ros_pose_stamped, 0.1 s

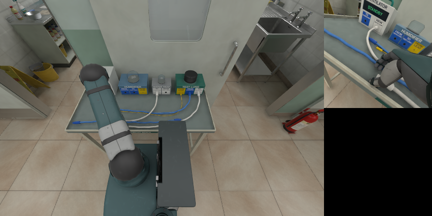R 271 -356 19, 30 0 -95, 10 -99 4, 35, tips 15 21 124, 24 71 126, 7 71 125. Base. Head -90 54. Camera -60 100 885, 0 -58 -81, -100 0 0
pose: {position: {x: 0.2708, y: -0.3563, z: 0.0187}, orientation: {x: 0.987, y: 0.053, z: 0.152, w: 0.010}}
gripper: {position: 0.0349}
thumb: {thumb_x: 0.0151, thumb_y: 0.0211, thumb_z: 0.1242}
index: {index_x: 0.0236, index_y: 0.0709, index_z: 0.1256}
middle: {middle_x: 0.0066, middle_y: 0.0710, middle_z: 0.1252}
base: {forward: 0.0000, left: 0.0000, turn_left: 0.000}
head: {pan: -1.570, tilt: 0.949}

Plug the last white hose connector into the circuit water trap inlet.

pose: {position: {x: 0.2560, y: -0.3565, z: 0.0177}, orientation: {x: 0.988, y: 0.037, z: 0.152, w: 0.012}}
gripper: {position: 0.0375}
thumb: {thumb_x: 0.0143, thumb_y: 0.0190, thumb_z: 0.1249}
index: {index_x: 0.0236, index_y: 0.0710, index_z: 0.1256}
middle: {middle_x: 0.0064, middle_y: 0.0708, middle_z: 0.1253}
base: {forward: 0.0001, left: 0.0000, turn_left: 0.000}
head: {pan: -1.567, tilt: 0.949}
